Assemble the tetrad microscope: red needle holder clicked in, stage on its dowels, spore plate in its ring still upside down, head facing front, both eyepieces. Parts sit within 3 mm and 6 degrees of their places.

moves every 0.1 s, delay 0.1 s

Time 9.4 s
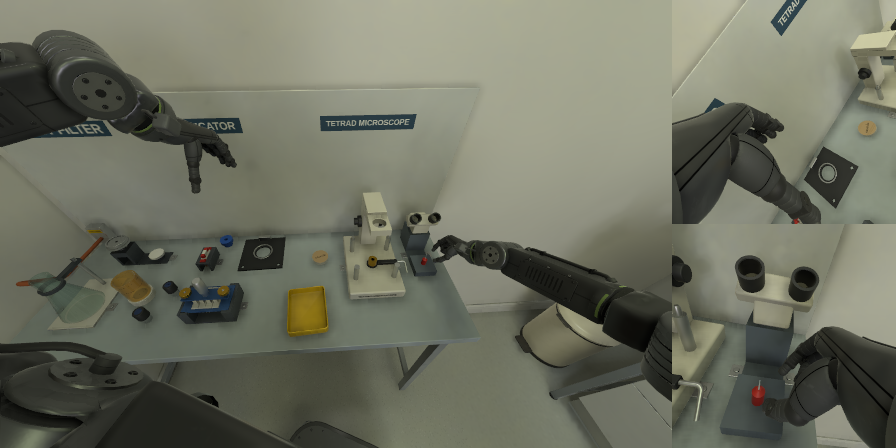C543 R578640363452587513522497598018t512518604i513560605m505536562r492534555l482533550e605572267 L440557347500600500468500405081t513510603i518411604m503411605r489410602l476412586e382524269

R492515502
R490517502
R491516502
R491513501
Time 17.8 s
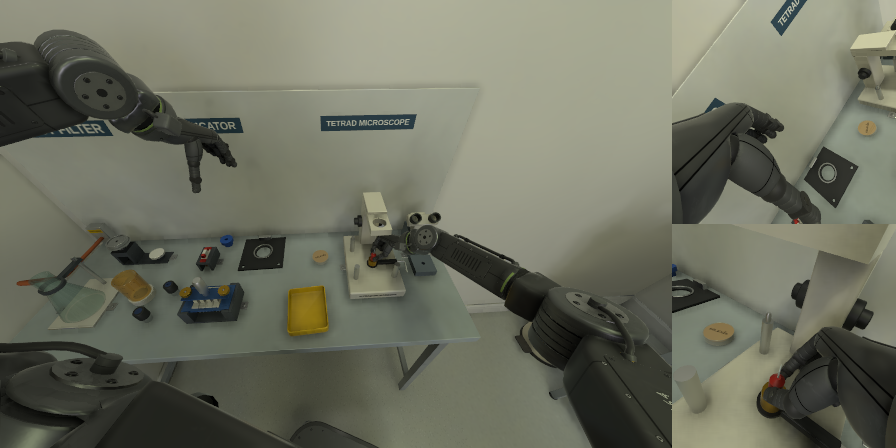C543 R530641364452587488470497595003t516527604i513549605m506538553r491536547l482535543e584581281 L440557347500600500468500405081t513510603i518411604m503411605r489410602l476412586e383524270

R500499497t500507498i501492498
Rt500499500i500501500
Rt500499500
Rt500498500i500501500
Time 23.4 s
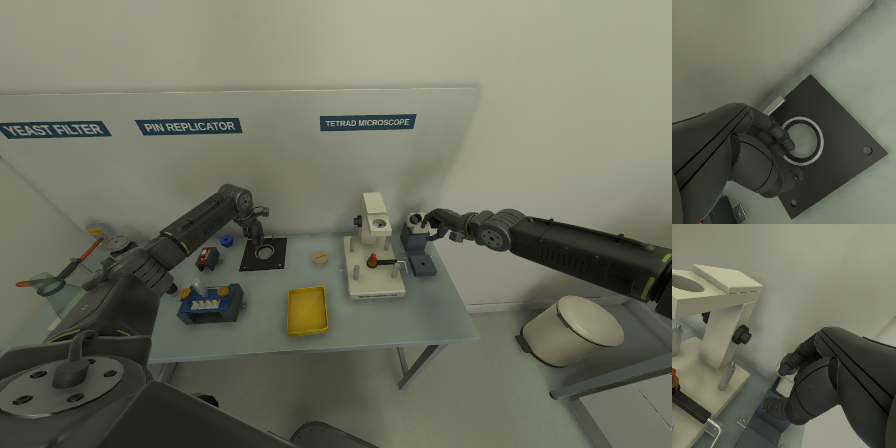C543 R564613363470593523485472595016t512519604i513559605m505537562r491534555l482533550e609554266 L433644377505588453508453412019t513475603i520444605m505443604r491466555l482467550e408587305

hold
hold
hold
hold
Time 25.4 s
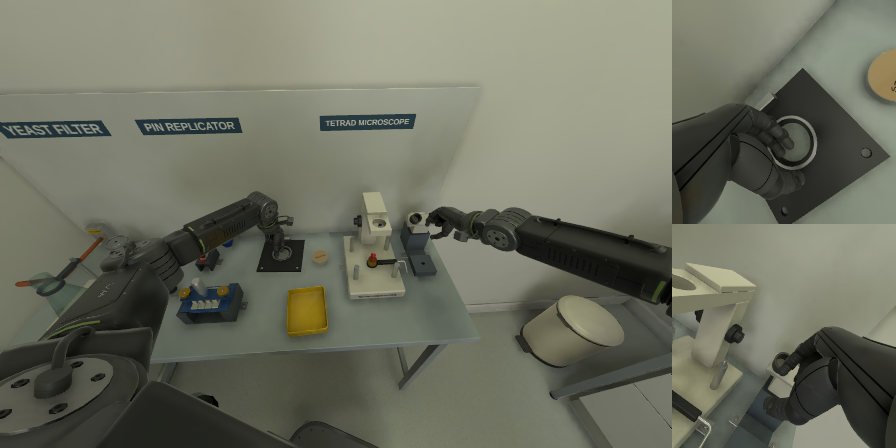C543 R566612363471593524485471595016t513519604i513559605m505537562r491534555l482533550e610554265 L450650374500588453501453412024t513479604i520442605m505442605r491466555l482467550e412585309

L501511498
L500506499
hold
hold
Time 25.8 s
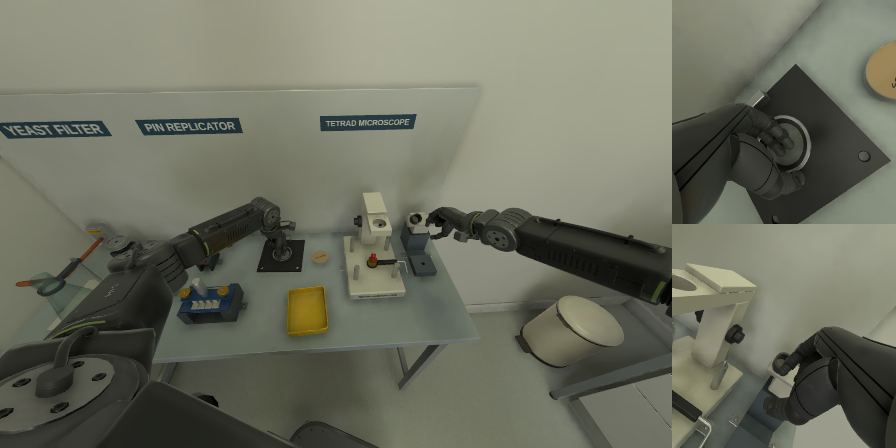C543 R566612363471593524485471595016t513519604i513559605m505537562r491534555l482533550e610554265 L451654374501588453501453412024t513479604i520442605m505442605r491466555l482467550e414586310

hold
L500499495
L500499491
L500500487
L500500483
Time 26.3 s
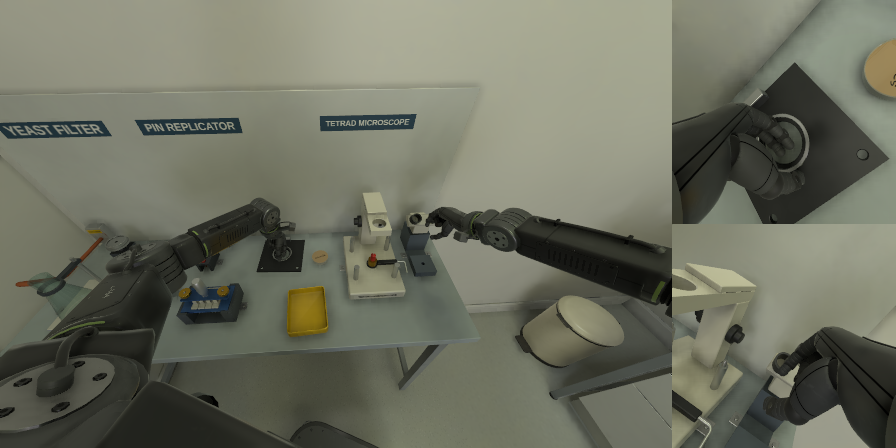C543 R566612363471593524485471595016t513519604i513559605m505537562r491534555l482533550e610554265 L451654373501588453501453412024t513479604i520442605m505442605r491466555l482467550e413586309

L500499479
L500499474500500501500m500501500
L501499471
L501500471i500501501m500502500
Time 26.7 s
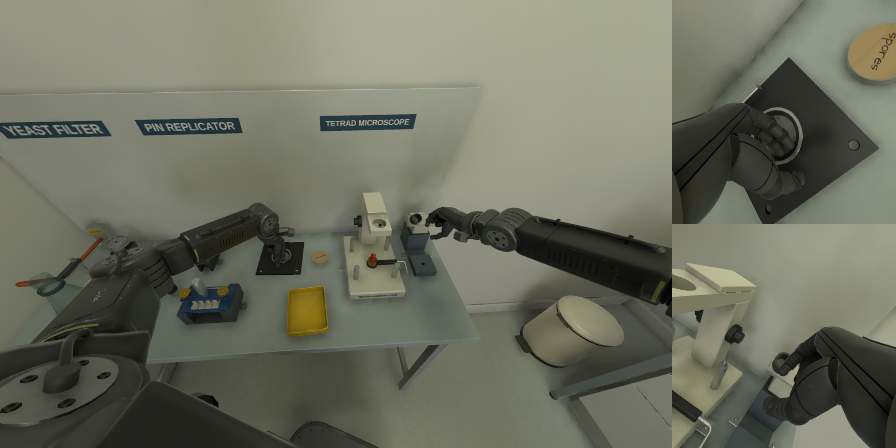C543 R566612362471593524485471595016t513519604i513559605m505537562r491534555l482533550e610554264 L451654367500588453501453412025t513479604i520442605m505441605r491466555l482467550e408586306

L500499475
L500499480m500502500
L500496489i501500500m500502500
L500493498
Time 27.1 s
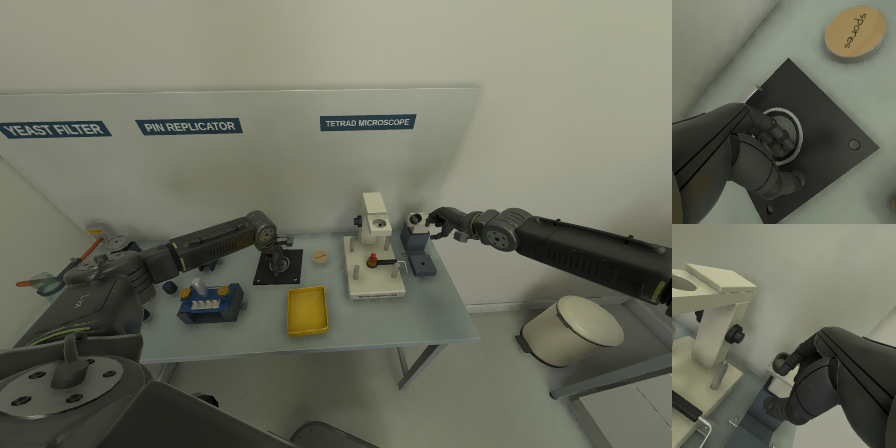C543 R566612363471593524485471595016t513519604i513559605m505537562r491534555l482533550e610554265 L451654358500589454501454411024t513479604i520442606m505442606r491466555l482467550e403585302

L500484506
L500476511e503489509
L500478521i499500500m500499500e508488513
L500484530e517489520
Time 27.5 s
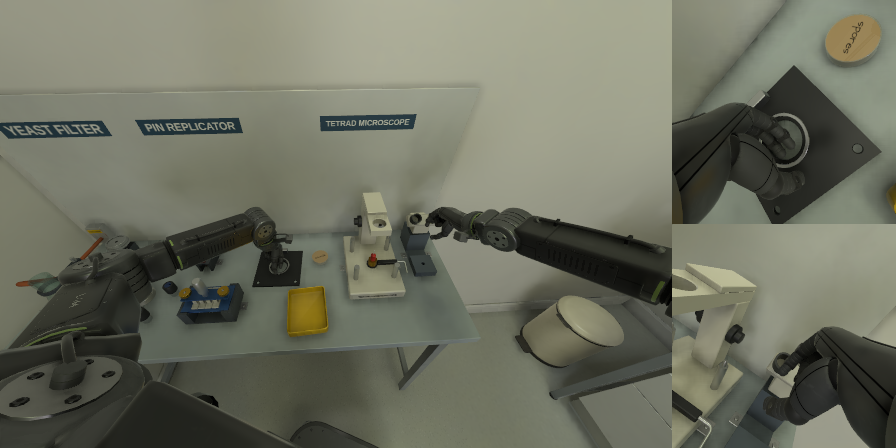C543 R566612363471593524485471595016t513519604i513559605m505537562r491534555l482533550e610554265 L451650359500588453501453412023t513479604i521442606m505443606r491466555l482467550e402583303

L501492537e524493522
L500496540e529497522
L500499541501500500500e533500522
L500499539
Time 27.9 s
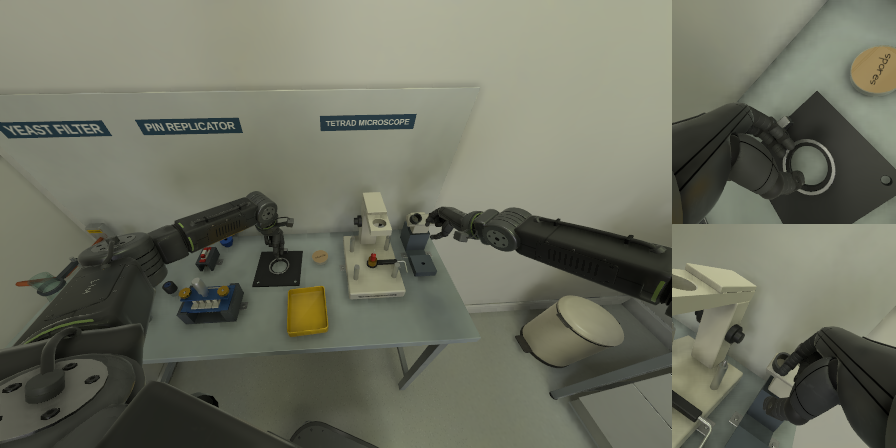C543 R566612363471593524485471595016t513519604i513559605m505537562r491534555l482533550e610554265 L451646371500588453501453412024t513479604i520442606m505442606r491466555l482467550e409580310

L500499532
L500499523
L500500513
hold
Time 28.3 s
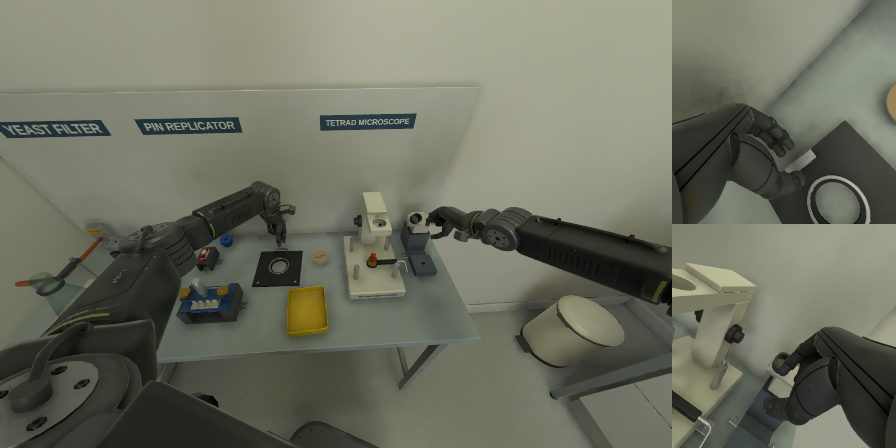C543 R566612362471593524485471595016t513519604i513559605m505537562r491534555l482533550e610553264 L451646383500588453501453412024t513479604i520442606m505442606r491466555l482467550e419580316

hold
hold
hold
L499504496500499500500
L498510494500498500500
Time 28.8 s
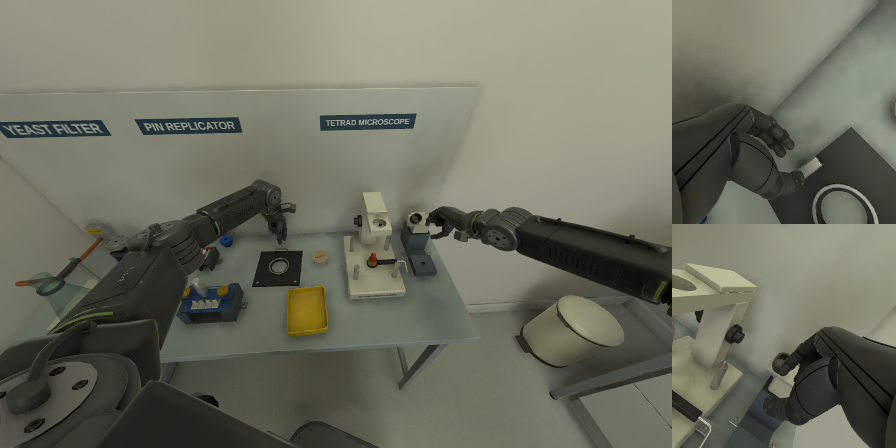C543 R566612362471593524485471595016t513519604i513559605m505537562r491534555l482533550e610553265 L451646385500588453501453412024t513479604i520442606m505442606r491466555l482467550e421580317

L497516492
L498518491
L499517490500499499500
L500514491
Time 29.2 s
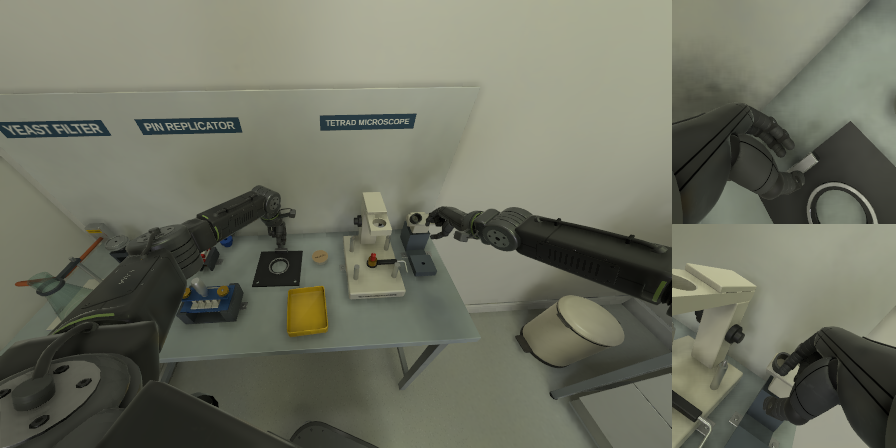C543 R566612362471593524485471595016t513519604i513559605m505537562r491534555l482533550e610553264 L450651383501588453503453412024t513479604i520442606m505442606r491466555l482467550e421582315

L500508493
hold
hold
Li501499500
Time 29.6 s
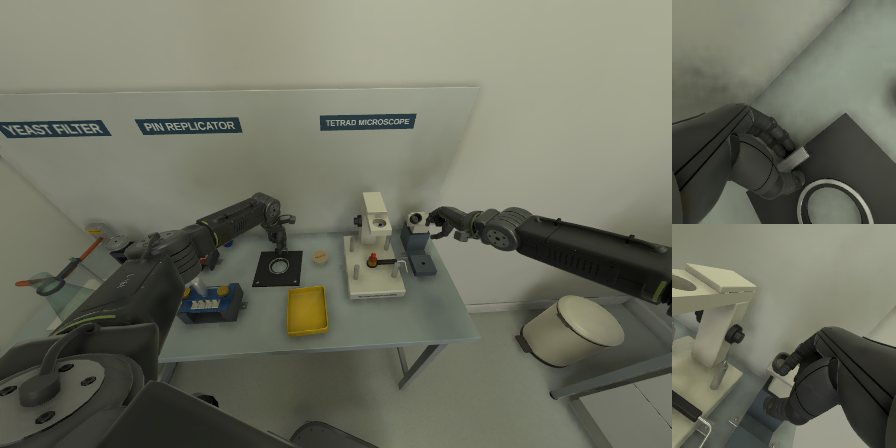C543 R566612363471593524485471595016t513519604i513559605m505537562r491534555l482533550e610553265 L450654381502588453503453412023t513479604i519443605m505442605r491466555l482467550e420584314

hold
Li501498500
L501501499
L501501499500501501500t500498500i500502500m500503500
Lt500496500i500504500m500505500
hold
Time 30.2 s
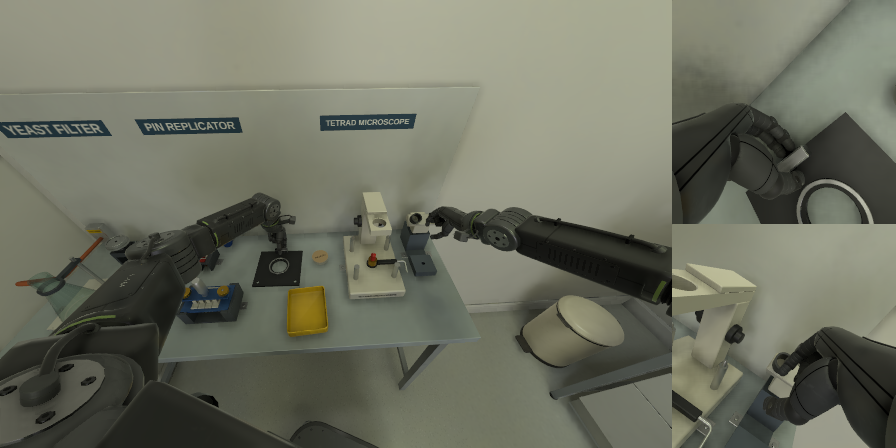C543 R566612363471593524485471595016t513519604i513559605m505537562r491534555l482533550e610554265 L450655381502588453503453412022t513479604i520444605m505444605r491466555l482467550e420584314

L500500498499500500500t500496500i500503500m500505500
Lt500501500i500503500m500505500
Li500503500m500501500
Lt500493499i500501500m500502499l500500499
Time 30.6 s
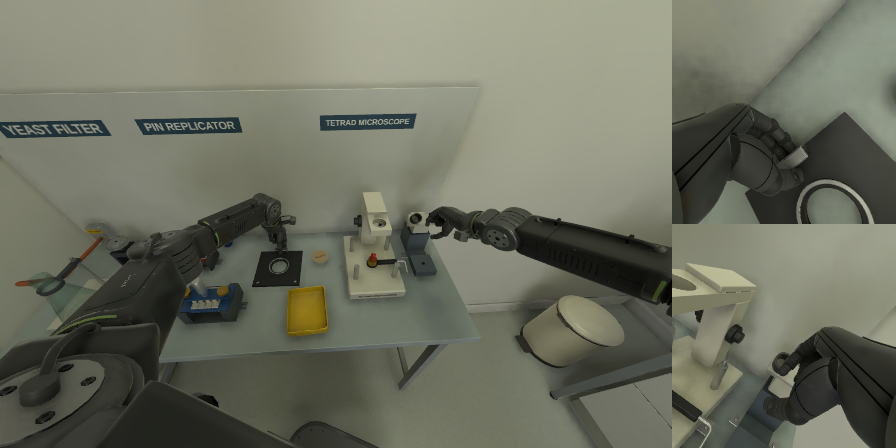C543 R566612363471593524485471595016t513519604i513559605m505537562r491534555l482533550e610553265 L450655381501588453503453412015t513476605i520449605m505449606r491466555l482467550e420584314

Lt501485496i499503499m500504498r500500498l500500498
Lt502479493i499506497m499508496
Lt502482494r500500497l501500498
Lt501482494i499507498m499510496l501500498
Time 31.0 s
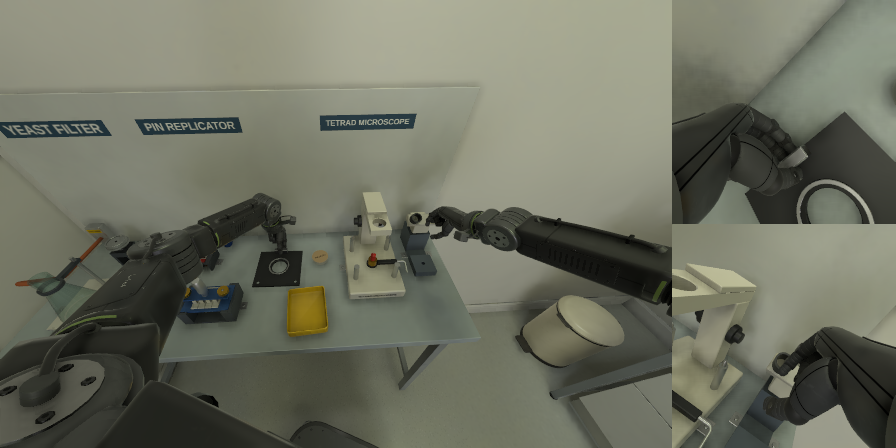C543 R566611363471593524485471595016t513519604i513559605m505537562r491534555l482533550e610553265 L450655381501588453503453412012t513474604i520450604m505449605r492466553l482467549e420584314

Lr500500498
Lt502482494r500500498l500500498
hold
R500499499 L501498499r500500498l500500498
R500496500 L501493499
R501492503501501500500 L501486499
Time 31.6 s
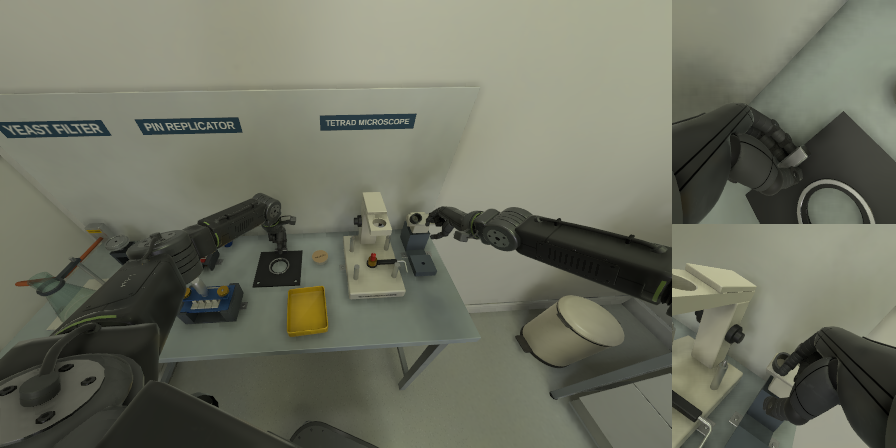C543 R566612363471593524485471595016t513519604i513559605m505537562r491534555l482533550e610553265 L450655381501588453503453412012t513474604i520450605m505449605r492467550l482467546e420584314

R502485507 L502473499501503500500i499507497r500499498l500499498
R504478511 L505463498501508500500
R506474514 L510462497502514500500
R506474514 L516468495503519500500
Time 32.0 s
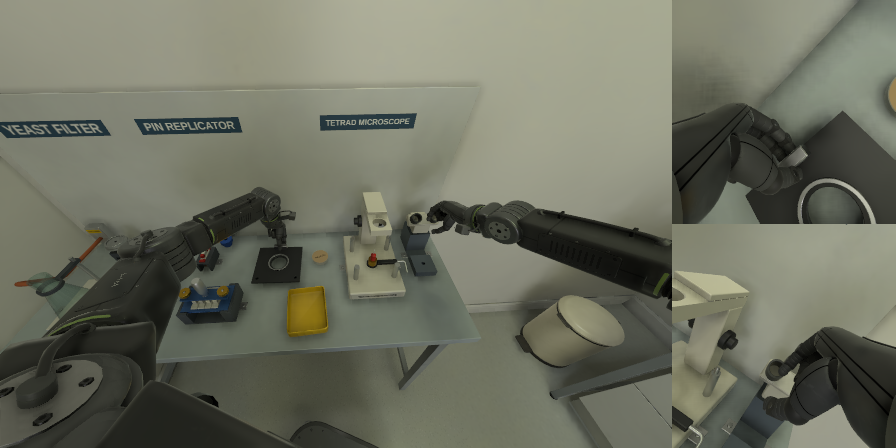C543 R567607365471592525486470594016t513519604i513559605m505537562r491534555l482533550e609552265 L450648381499589454500454411012t513474604i520450605m505449606r492466548l482466543e417581314

R504479512 L520476492503522500500
R503485508500500500500 L523481489503523500500t501482494m500511495r500499500l500499500
Re496499505 L523483486503523500500e498494501
L524485483503523500500e498494501
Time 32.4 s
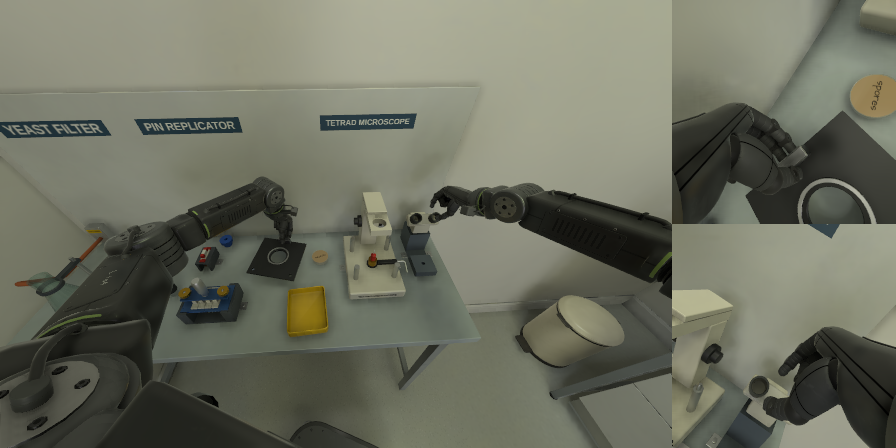C543 R568600370471593525486470594016t513519604i513559605m505537562r491534555l482533550e607551267 L456639379488591460478458412012t513474604i520450605m505449606r492466548l482466543e415579314

R500498498 L525487481503523500500e499495501
L527489480502524500500r499499499
L527491479502524500500
L527492478502523500500
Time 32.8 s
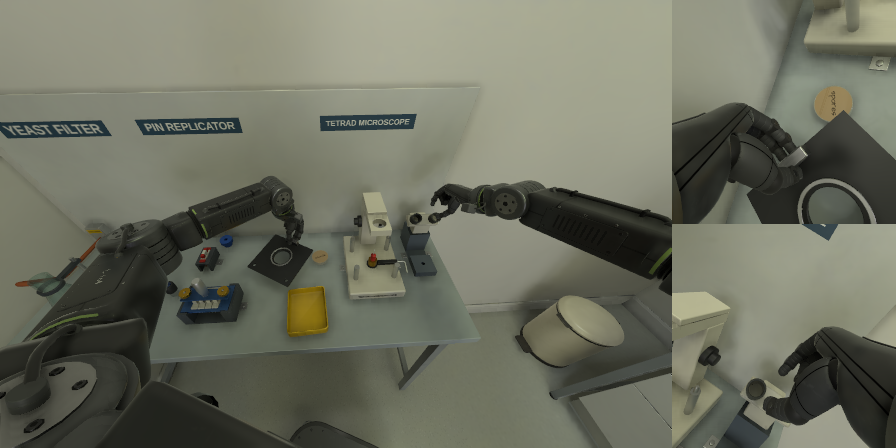C543 R569599371471593525486470595016t513519604i513559605m505537562r491534555l482533550e607551268 L465635374478592468454462420012t513474604i520450605m505449606r492465547l482465543e413577313

L527492477502523501500
L527492476502523501500
L527492476503523501500e505494505
L527493476503523501500e505491506
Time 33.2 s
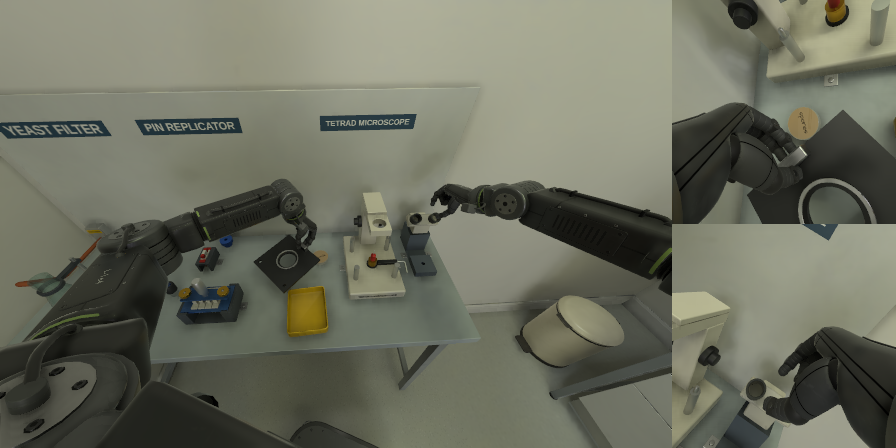C543 R569599371471593525486470595016t513519604i513559605m505537562r491534555l482533550e607551268 L474633367470593479433464435012t513474604i520450605m505449606r491464547l481465543e414577313

L526494476502524501500
L525494476502524501500
L525494477502523501500
L524494477502523501500
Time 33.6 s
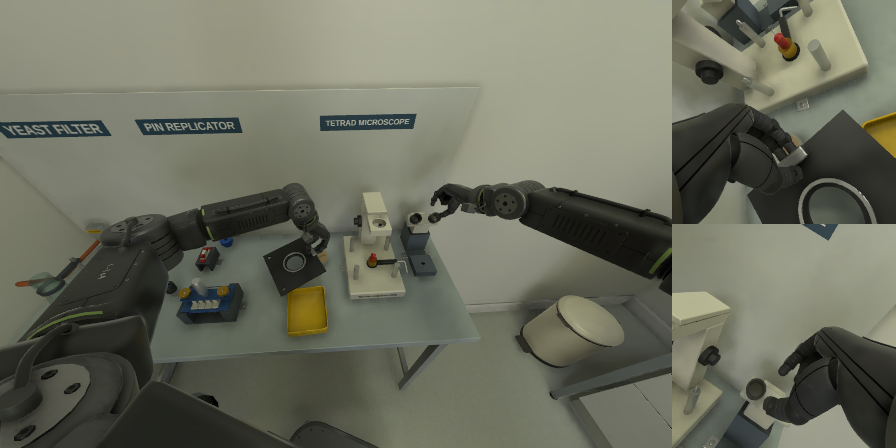C543 R569599371471593525486470595016t513519604i513559605m505537562r491534555l482533550e607551268 L483631359465593492418465455012t513474604i520450605m505449606r491464547l481465543e415575315

L523494477502523501500
L523494478502523501500
L523494479502523502500e514492509
L522494479502524502500e515489510
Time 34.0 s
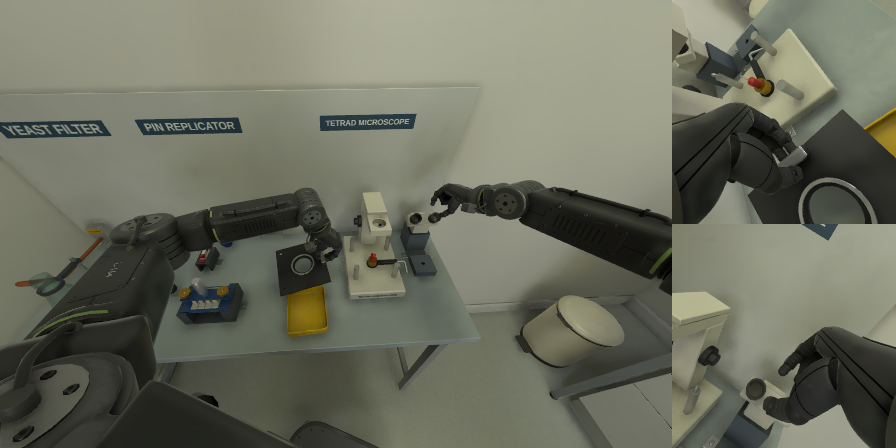C543 R569599371471593525486470595016t513519604i513559605m505537562r491534555l482533550e607551268 L491629352464593505409465479012t513474604i520450605m505449606r491464547l481465543e417575316

L520494480502524502500e514490509
L520494481502523502500
L519493482502523502500
L520493482501523503500e517490509
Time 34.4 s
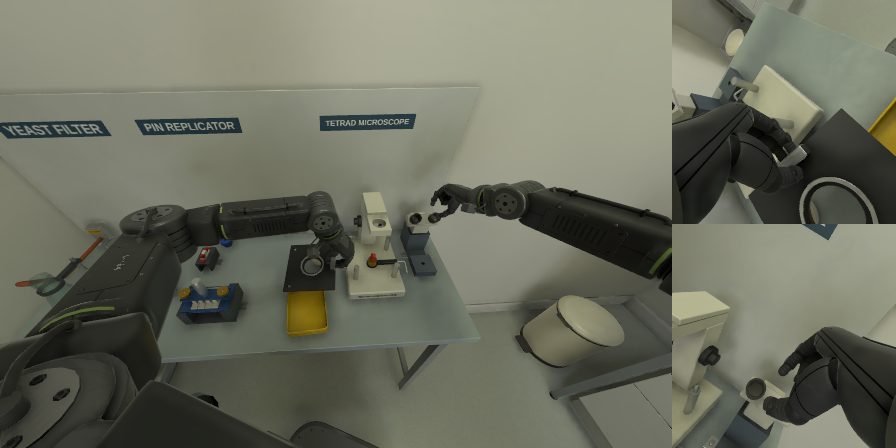C543 R569599371471593525486470595016t513519604i513559605m505537562r491534555l482533550e607551268 L498628346465592518407464505012t513474604i520450605m505449606r491464547l481465543e421572319

L519492484501523503500e520487510
L519492485501523503500e520484510
L519491486501523504500e522482510
L519491487501524504500e523485509
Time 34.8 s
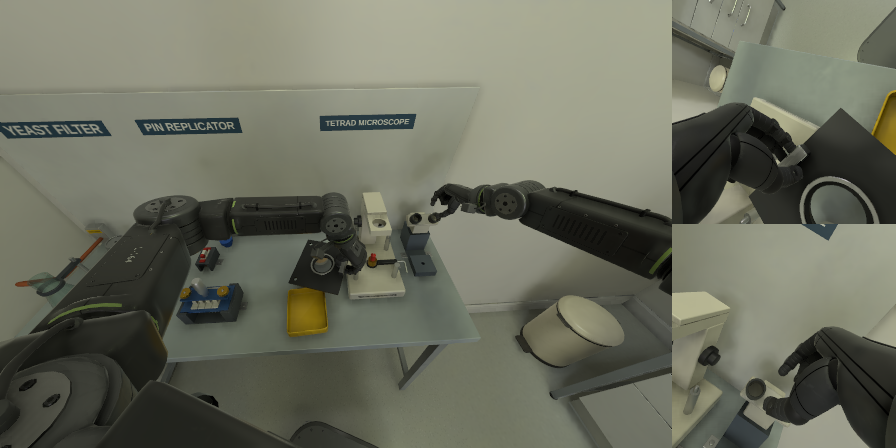C543 R569599371471593525486470595016t513519604i513559605m505537562r491534555l482533550e607551268 L505626341469591529413461530012t513474604i520450605m505449606r491464547l481465543e427569322

L519491488501524504500e526482509
L519491489500523504500e524485507
L518491491500523504500e527483507
L518491493500523504500e528482506
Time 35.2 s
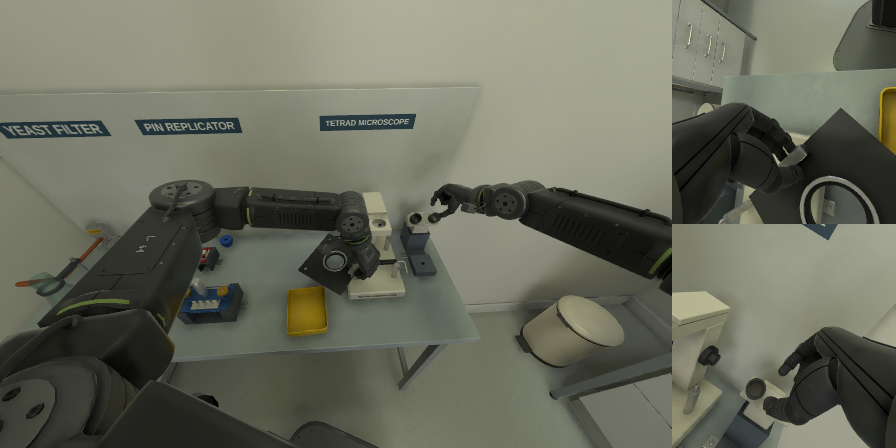C543 R569599371471593525486470595016t513519604i513559605m505537562r491534555l482533550e607551268 L512623337475589538427457553012t513473604i520449605m505449606r491464547l481465543e435563325

L518493495500523504500e529481505
L518493497501523504500e530480504
L518496500500523504500e530484503
Re499502501 L517498502500523505500e531485501
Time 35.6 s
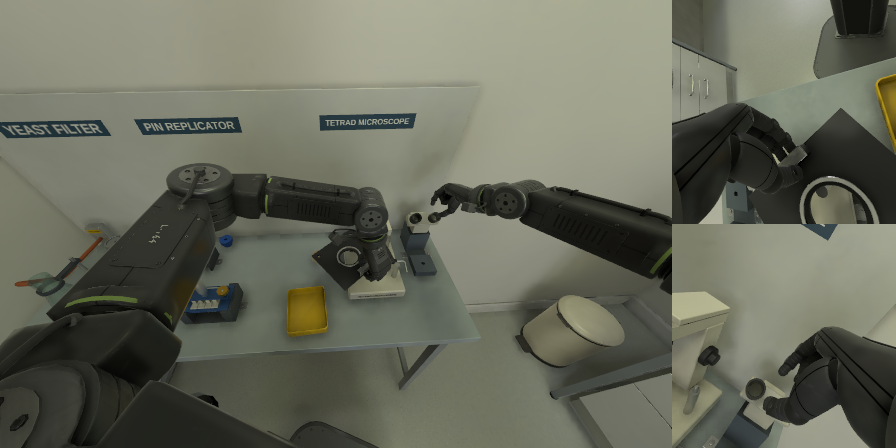C543 R569599371471593525486470595016t513519604i513559605m505537562r491534555l482533550e607550268 L519621336483588544446454571012t513473604i520450605m505449606r491464547l481465543e444556327

Re498502502 L516501506500523505500e532489500
L515504510500523505500e532488498
L513507514500523505500e533493497
L512508517500521505500e533495496
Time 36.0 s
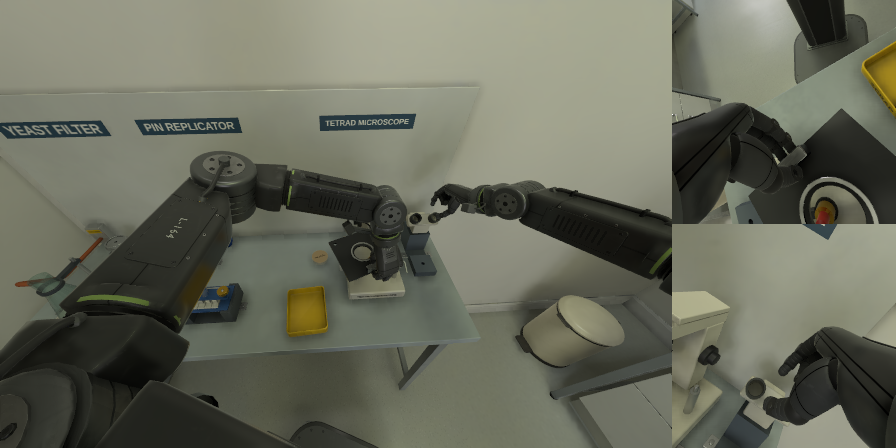C543 R569599371471593525486470595016t513519604i513559605m505537562r491534555l482533550e607550268 L525621338490588547471453583012t513473604i520450605m505449606r491464547l481465543e455552327

L509509515501517504500e526500496
L506506512501512503500
L503503506501507501500
L500500502
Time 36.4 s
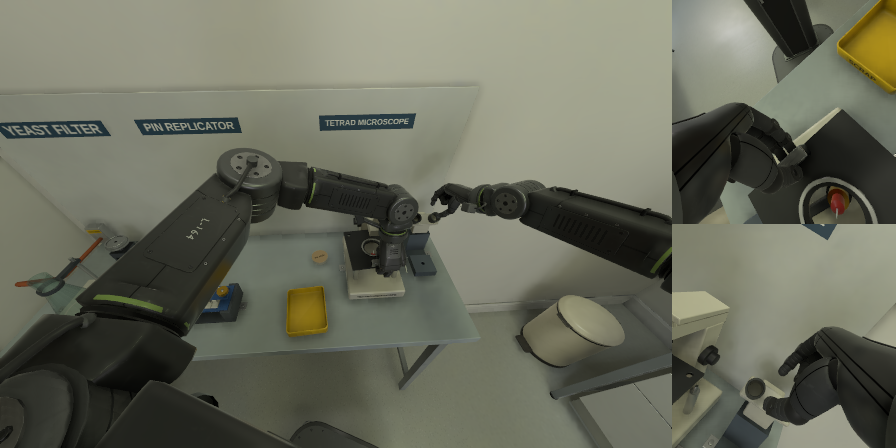C543 R568599371471593525486470595016t513519604i513559605m505537562r491534555l482533550e606550268 L529625344496588547492452588011t513473604i520450605m505449606r491464547l481465543e464551325

hold
hold
hold
hold
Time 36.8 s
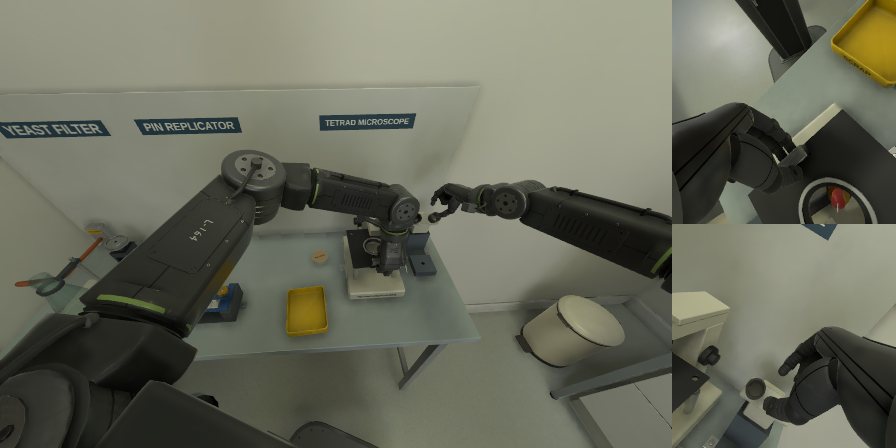C543 R568599371471593525486470594016t513519604i513559605m505537562r491534555l482533550e607550268 L529625345498588548495452588011t513473604i520450605m505449606r491464547l481465543e465552325

hold
L498499499
R497499498 L498499500
hold
hold
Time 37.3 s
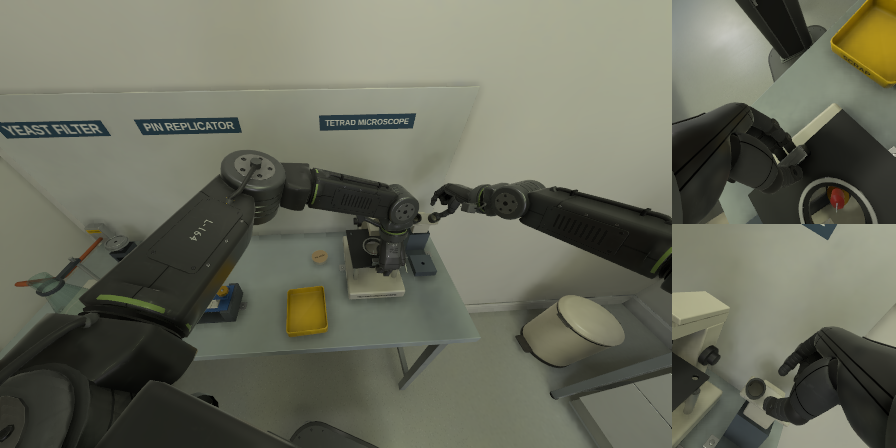C543 R568599371471593525486470595016t513519604i513559605m505537562r491534555l482533550e606550268 L529625345498588548495452588011t513473604i520450605m505449606r491464547l481465543e465552325

hold
hold
L499499500499501499500
L499500501498503499500
L498501502497503499500t500483494i498507498m499512494
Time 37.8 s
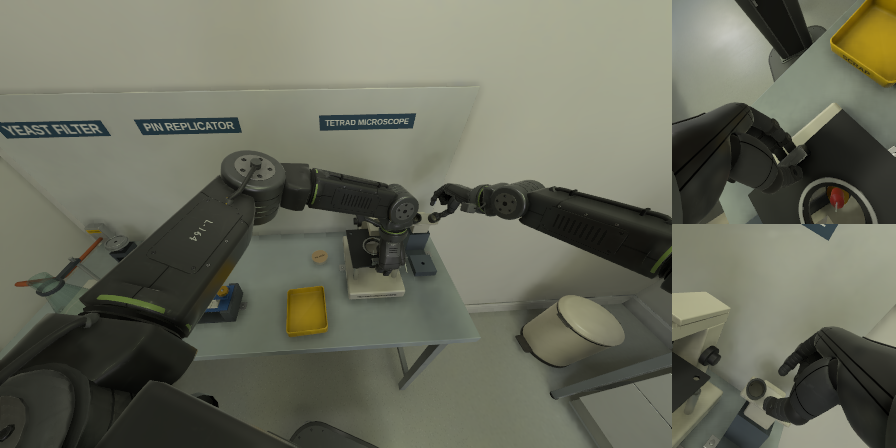C543 R568599371471593525486470595016t513519604i513559605m505537562r491534555l482533550e606550268 L529625345498588547495453588011t513473604i520450605m505449606r491464547l481465543e464552325

L499500503497503498500
L499499502498502499500
L499499500499502499500
hold
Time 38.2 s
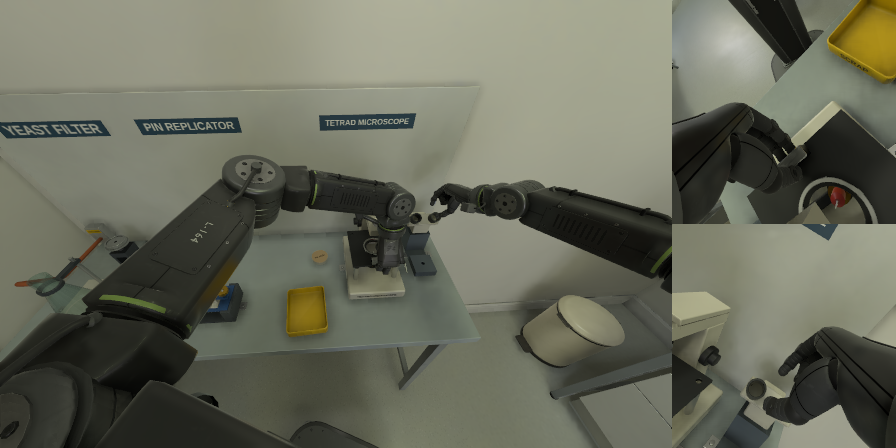C543 R568599371471593525486470595016t513519604i513559605m505537562r491534555l482533550e606550268 L529626346501590543497457590011t513473604i519449605m505449605r491464547l481465543e464554325

hold
hold
L499500499501500501500
L499502499502501502500
L499504499
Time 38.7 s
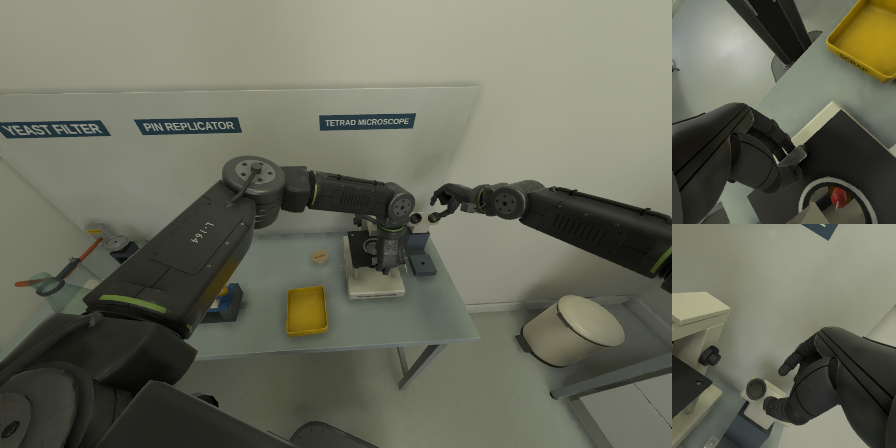C543 R568599371471593525486470595016t513519604i513559605m505537562r491534555l482533550e606550268 L529626346501590543498457590011t513473604i519449605m505449605r491464547l481465543e464554326

L499506499
L499506499500500500500
L498506499499500500500
L499505499498500500500
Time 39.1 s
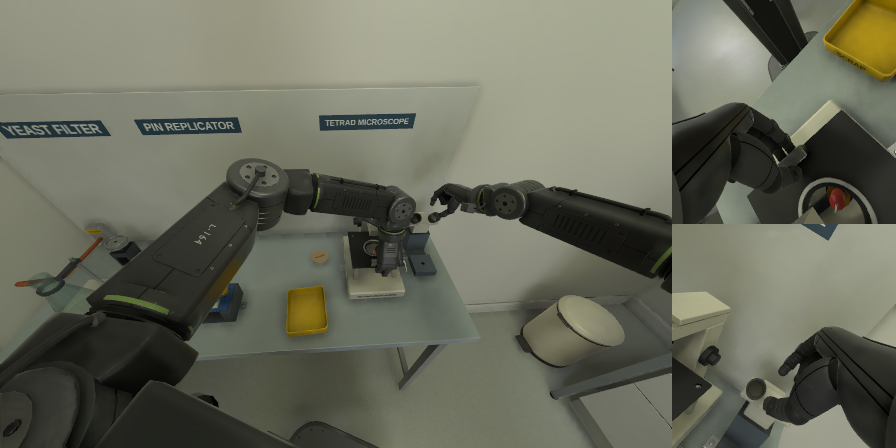C543 R568599371471593525486470595016t513519604i513559605m505537562r491534555l482533550e606550268 L529629346500590543500457590011t513473604i519449605m505449605r491464547l481465543e465555325

L499503499498500500500
L499501499
hold
hold
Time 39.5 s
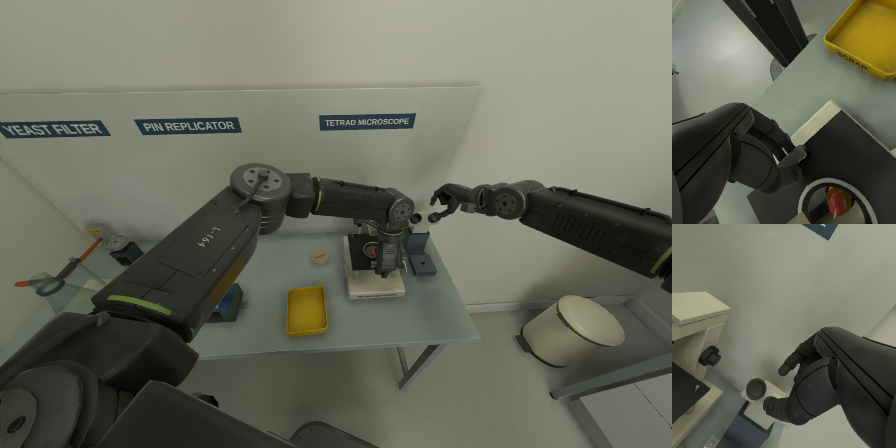C543 R568599371471593525486470595016t513519604i513559605m505537562r491534555l482533550e606550268 L529630346500591541500459591011t513473604i519449605m505449605r491464547l481465543e466557325

L499500499500500500500t500487496i500505499m500508496
Lt500496499i500502500m500503499
Lt500501500i500499500m500499500
Lt500501500
Lt500502500i500498499m500498500
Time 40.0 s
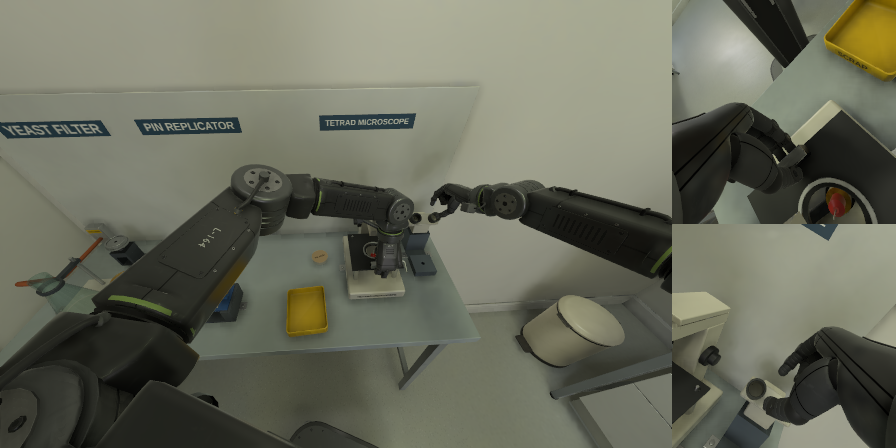C543 R568599371471593525486470595016t513519604i513559605m505537562r491534555l482533550e606550268 L529631346500591540500460591014t513475605i519448605m505448605r491464547l481465543e466558325

Lt500502500i500498500m500497500
Lt500505500i500495500m500494500r500501501l500500501
Lt500504500r501502503l500500502
Lr500501505l501502504
Ll500501502
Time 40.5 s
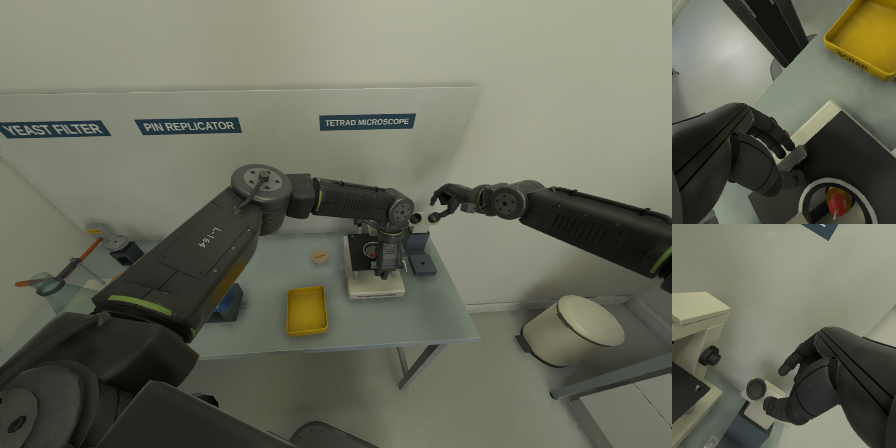C543 R568599371471593525486470594016t513519604i513559605m505537562r491534555l482533550e606550268 L529631346500591541500459591023t513479605i519444605m505443605r491465548l481465544e466557325

Lr500500502l501501504
Li500499500r500500502
Ll501501502
Lr500500502l500500501
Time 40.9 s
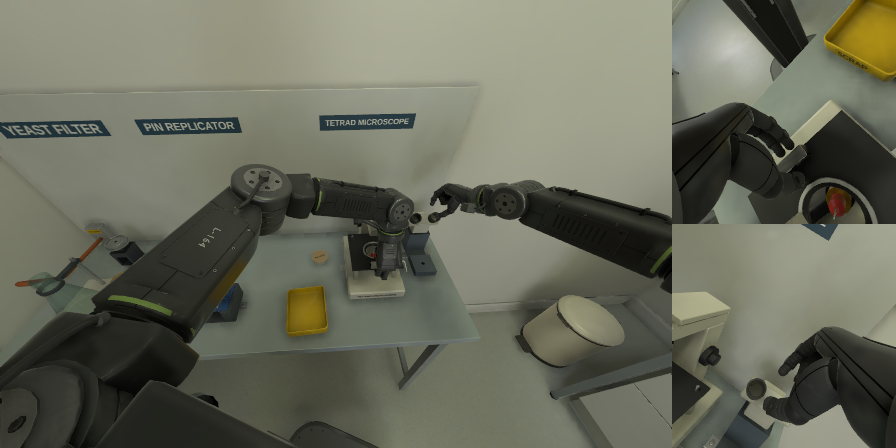C543 R568599371471593525486470595016t513519604i513559605m505537562r491534555l482533550e606550268 L529631346500591541500459591025t513480605i519442605m505442605r491466552l482467548e466557325

Lr500500502l500500501
Ll500500501
Ri500501500
Rt500496501i500505501m500500503r500500501
Rt500488502i500513502m500503517r500498510l501498505
Rt500478501i501522501m499521536r499507532l501500522
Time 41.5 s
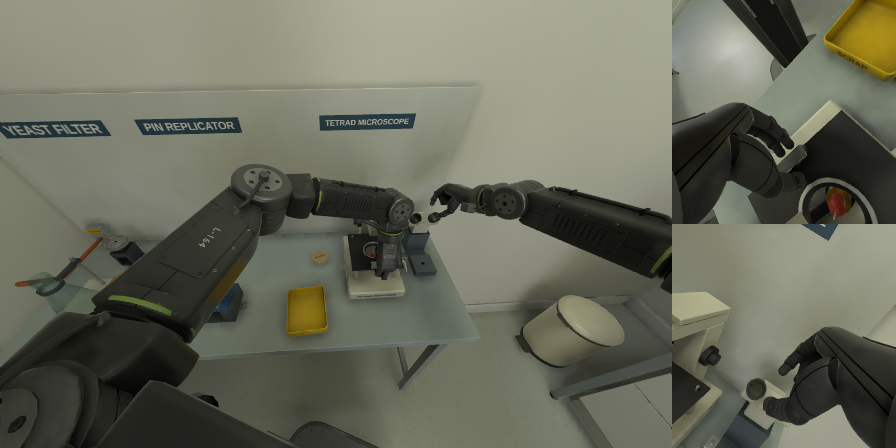C543 R568599371471593525486470595018t512519604i513561605m505537563r491534556l482533550e606550268 L529631346500591541500459591025t513480605i519442605m505442605r491466555l482467550e466557325

Rt500475499i504520499m498541537r496537545l498520538
Rt500482497i505515497m499548523r498557533l493549532
Rm500528507r499543514l494552513
Rm500516500r501523500l497532498
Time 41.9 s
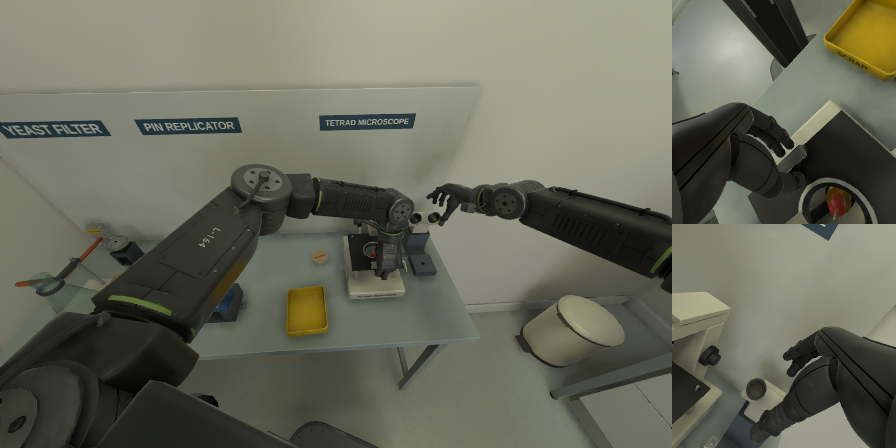C543 R568599371471593525486470595074t512493604i516584606m503574605r488565603l480552590e606550268 L529631346500591541500459591025t513480605i519442605m505442605r491466555l482467550e466557325

Rr501509498l500514494
Ri500504499
Rl500503498
hold
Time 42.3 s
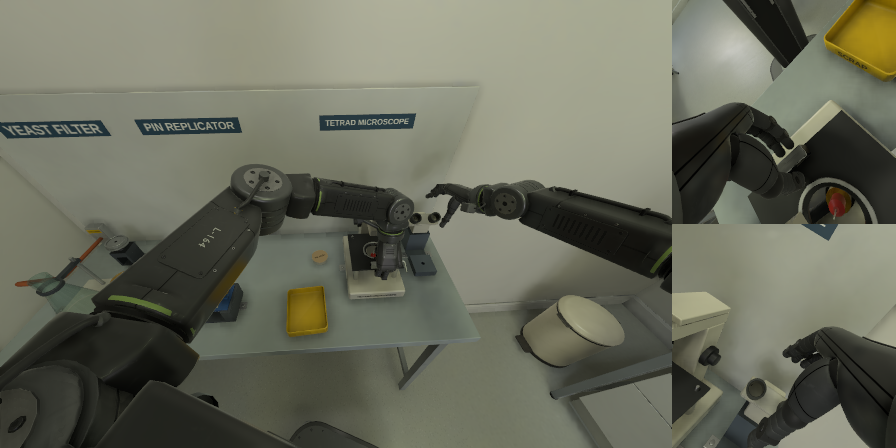C543 R568599371471593525486470595081t512490603i518586605m503589605r490589602l477587586e606550268 L529631346500591541500459591025t513480605i519442605m505442605r491466555l482467550e466557325

hold
Rl500499501
hold
Rl500500501
Rl500501500
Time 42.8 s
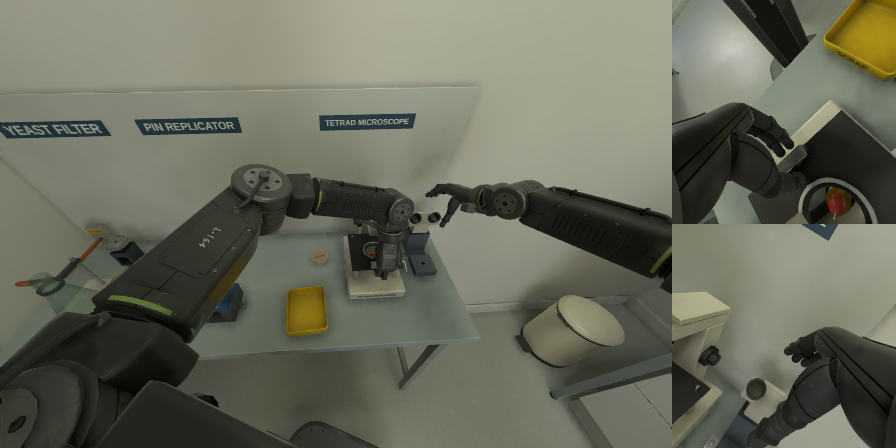C543 R568599371471593525486470595081t512489603i518589604m503589605r490590602l477587586e606550268 L529631346500591541500459591025t513480605i519442605m505442605r491466555l482467550e466557325

hold
hold
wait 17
R499503500503500499500t500508501i500495501m500497500r500496500l500498501 L499493498
R500508502506501499500t500513501i500489501m500492500r500491500l500494503 L499486496500499499500e500487501
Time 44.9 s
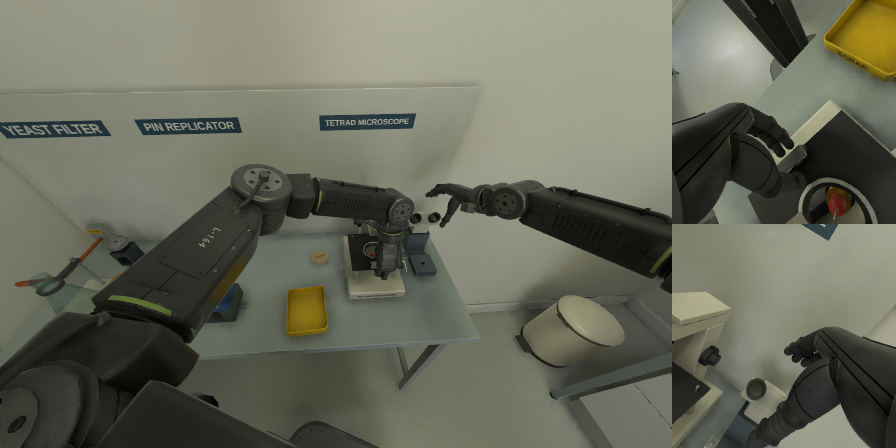C543 R568599371471593525486470595081t512489603i518589604m503589605r490590602l476588586e606550268 L529631346500591541500459591025t513480605i519442605m505442605r491466555l482467550e466557325

R502517506511501498500t500515501i500486501m500488500r500487500l500492504e498512503 L498477493498496498500
R501524510516501497500t500506500i500489500m500488500r500487500 L497473491497492497500
R500528513519503495500t500505500i500496500m500494500r500494500l501493503 L496477490495486496500
R500526514519506493500i500497500m500495500r500496500l501494502 L494484490493482495500
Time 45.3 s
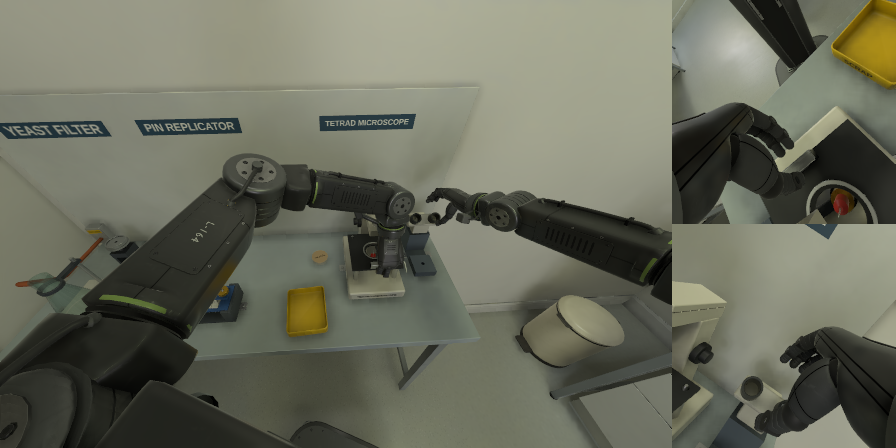C543 R569604373474590535486460591060t512504604i518575606m503578605r490577602l476580589e606554268 L529625345500592539495461592025t513480605i519442605m505442605r491466555l482467550e464552326

R503519511515511491500t500506500m500499500 L491491490492479495500
R505511507511515490500t501515499i500493500m500497500l500498501 L489494490491478495500
R504504502507514492500t500503500i500499500m500499500 L486496491491478495500e475502502
R502500500505511494500t500496500i500501500m500498500 L484497492491478495500e473500501
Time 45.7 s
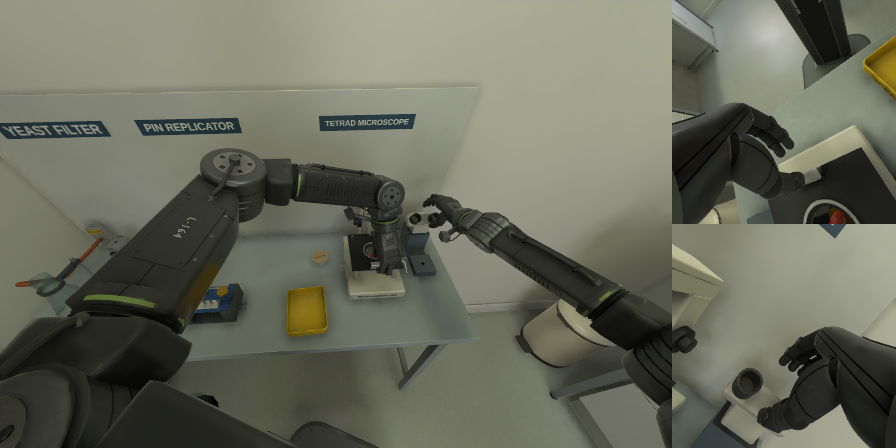C543 R570612378486584553490446583049t513511604i518571606m503574605r490573602l477575592e603578265 L526620341498595531471470591025t513480605i519442605m505442605r491466555l482467550e456551327

R501499499503507496500 L482498494492479495500e470502500
L480499496492478495500e467506499
L478501498491478495500e467508498
R499499499500500500500 L477502499490478496500e467506496
